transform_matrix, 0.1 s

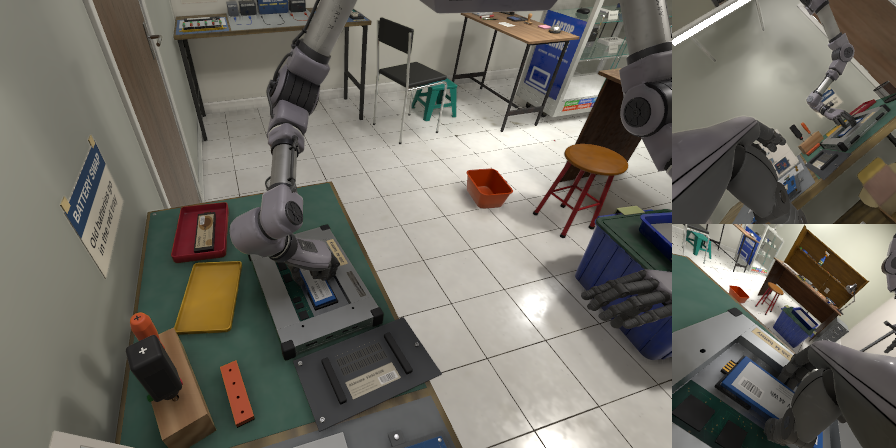R 265 -381 36, 0 3 -100, -29 96 3, 46, tips 15 16 124, 23 77 126, 5 77 126, -12 43 56, -28 41 51. L 508 104 160, 0 -68 -73, 0 73 -68, 96, tips 15 12 123, 26 -105 124, 5 -106 125, -16 -106 122, -40 -102 103. Base. Camera 827 -394 688, -75 9 -66, 12 99 0
right matrix: -0.958 -0.288 -0.001 0.265 -0.287 0.957 0.033 -0.381 -0.008 0.032 -0.999 0.036; gripper: 0.046; thumb: 0.015 0.016 0.124; index: 0.023 0.077 0.126; middle: 0.005 0.077 0.126; ring: -0.012 0.043 0.056; little: -0.028 0.041 0.051
left matrix: -1.000 -0.001 0.000 0.508 0.000 0.732 -0.681 0.104 0.001 -0.681 -0.732 0.160; gripper: 0.096; thumb: 0.015 0.012 0.123; index: 0.026 -0.105 0.124; middle: 0.005 -0.106 0.125; ring: -0.016 -0.106 0.122; little: -0.040 -0.102 0.103
base: 0.000 0.000 0.000

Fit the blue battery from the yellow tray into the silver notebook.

right matrix: -0.958 -0.288 -0.001 0.265 -0.288 0.957 0.029 -0.381 -0.008 0.028 -1.000 0.036; gripper: 0.052; thumb: 0.015 0.012 0.124; index: 0.024 0.082 0.126; middle: 0.005 0.082 0.126; ring: -0.012 0.043 0.057; little: -0.028 0.040 0.051
left matrix: -1.000 -0.001 0.000 0.508 0.000 0.733 -0.681 0.104 0.001 -0.681 -0.733 0.161
